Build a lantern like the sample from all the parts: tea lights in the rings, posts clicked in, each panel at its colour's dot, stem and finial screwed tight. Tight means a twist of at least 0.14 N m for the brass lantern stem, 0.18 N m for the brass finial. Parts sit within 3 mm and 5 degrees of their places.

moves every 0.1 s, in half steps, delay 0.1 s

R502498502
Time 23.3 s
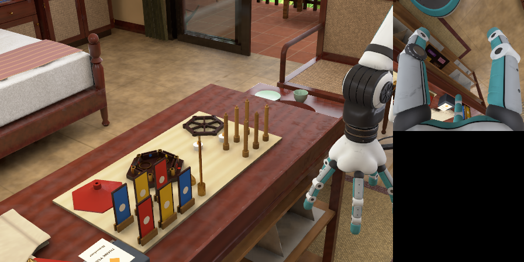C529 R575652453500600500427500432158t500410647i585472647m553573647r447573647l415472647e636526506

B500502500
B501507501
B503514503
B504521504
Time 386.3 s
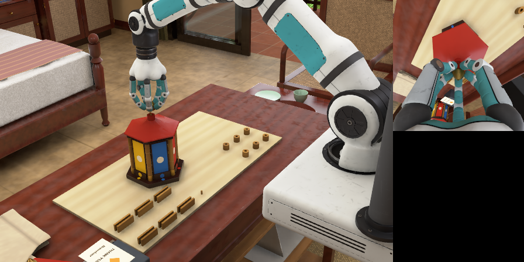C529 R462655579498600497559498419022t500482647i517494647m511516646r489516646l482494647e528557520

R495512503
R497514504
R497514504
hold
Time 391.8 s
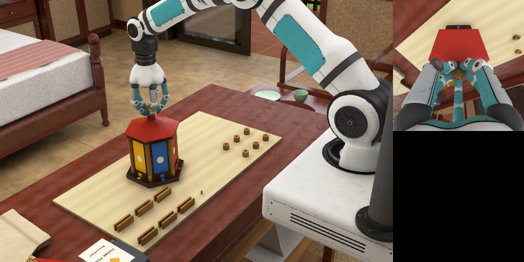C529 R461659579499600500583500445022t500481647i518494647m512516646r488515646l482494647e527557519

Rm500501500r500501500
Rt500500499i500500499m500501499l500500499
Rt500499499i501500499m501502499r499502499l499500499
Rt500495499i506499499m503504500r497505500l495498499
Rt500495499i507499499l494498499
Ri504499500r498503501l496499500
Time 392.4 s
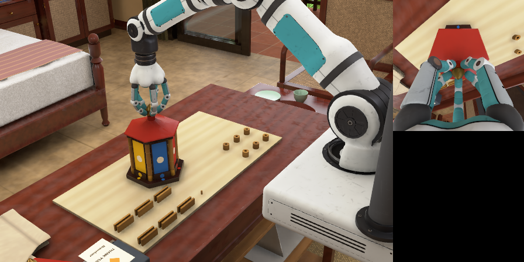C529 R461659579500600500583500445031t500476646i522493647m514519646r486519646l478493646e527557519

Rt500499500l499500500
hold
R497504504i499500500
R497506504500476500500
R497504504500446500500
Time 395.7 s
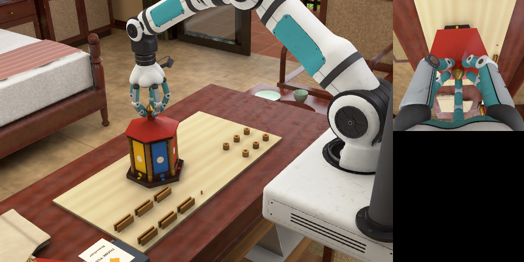C529 R461659579500600499510499401036t500474646i524492647m515521646r485521647l475492646e527558519

R497502504500412500500
R497504504500436500500
R497502504500468500500
R497502504
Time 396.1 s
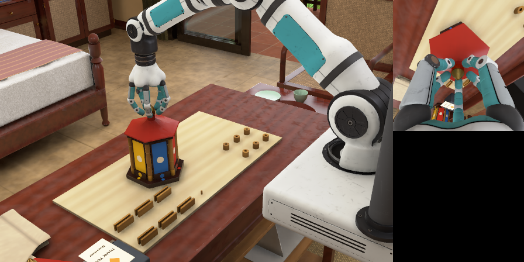C529 R461659579500600500560500420036t500474646i524492647m515521646r485521647l475492646e527558519

hold
hold
Rt500502500i497501500m498498500r502497500l502501500
Rt500504500i495502500m497496500r503495500l504501500
Rt500504500i495502500
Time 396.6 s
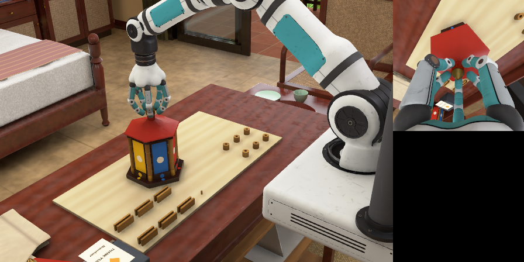C529 R461659579500600500563500422035t500474646i524492647m515521647r485521647l476492646e527558519

Rt500504500i495502500m497496500r503495500l504501500
Rt500504500i495502500m497496500r504495500l504501500
Rt500499500i494502500m497496500r502497500l504502500
Rt500499500i499500499m497496500r501499499l499500500
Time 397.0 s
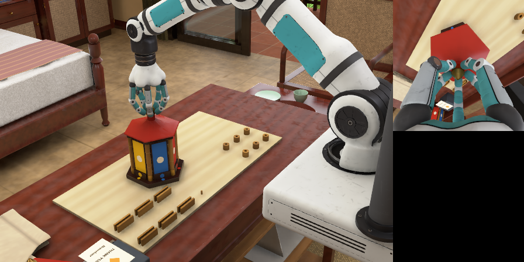C529 R461659579500600500563500422025t500478647i519494647m512516647r488516648l479493647e527558519

Rt500504498i493502496m497496497r504494496l505502497
Rt500511495i485505491m492489492r510487491l514505492
Rt500514494i482506490m490487490r512484490l517506491
R495502503500514500500t500512494m491487491
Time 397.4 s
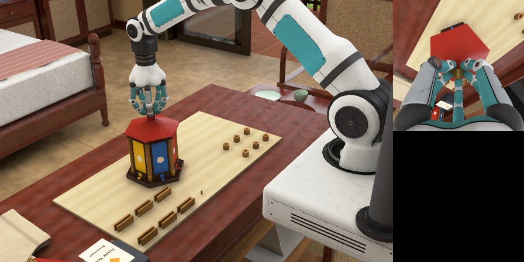C529 R461659579500600500563500422022t500479646i518495647m510514646r490515647l481494646e527558519

R495502503500546500500
R497502504500574500500i482505490r510484489
R497502504500592500500t500513494i481506489m489487490r511483489l517505491
R497502504500600500500t500515492i478507486m488484488r513480486l520506488
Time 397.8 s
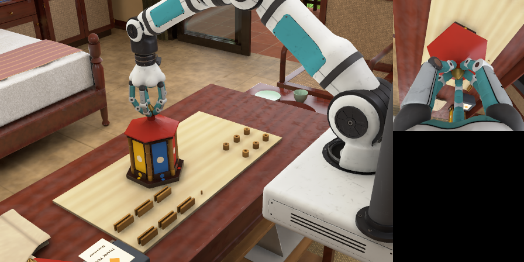C529 R461659579500600500527500404021t500479646i518494647m510514646r490515647l481494646e527558519

R497502506500604500500t500516491i477508485m487483487r514479485l522507487
R497502506500604500500
R497502504500604500500l521507487
R497502504500604498500i477506486r513479485
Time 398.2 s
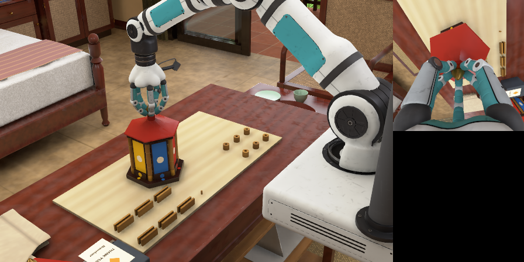C529 R461659579500600500451500413021t500480646i518495647m510514646r490515647l481494646e527558519

R497502504500604498500
R499502504500604500500
R499502504500604500500
R499502504500604500500
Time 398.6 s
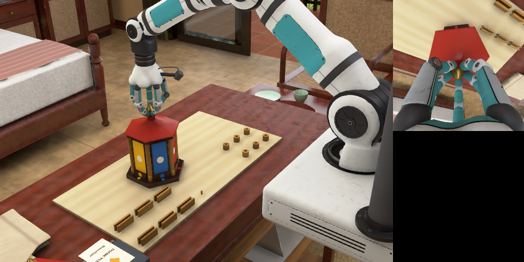C529 R461659579500600500404500473021t500480646i517495647m510514646r490515647l481494646e527557519

R499502504500604498500
R499502504500604498500
R499502504500604500500
R501502504500604500500
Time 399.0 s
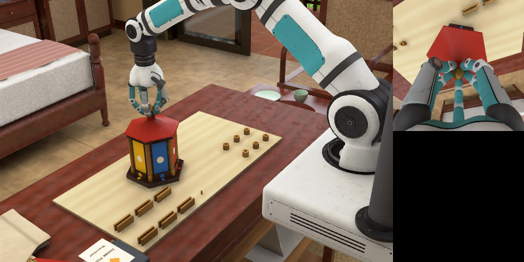C529 R461659579500600501413500550021t500480646i517495647m510514646r490515647l481494646e527558519

R502502502498604500500
R500502502498604500500
R499502504500604500500
R499502504500604498500
